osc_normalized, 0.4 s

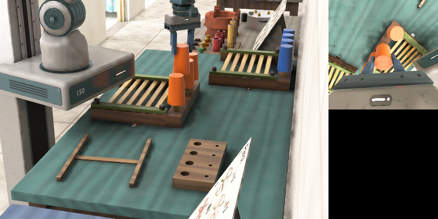R 306 292 1006, -1 0 -100, -52 -86 0, 48. Base. Camera 1192 -1211 1542, -49 77 -40, 84 54 0

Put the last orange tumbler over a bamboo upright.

[0.000, 0.000, -0.395, 0.000, 0.000, 0.000, 0.23, 0.000, 0.000, 0.000]
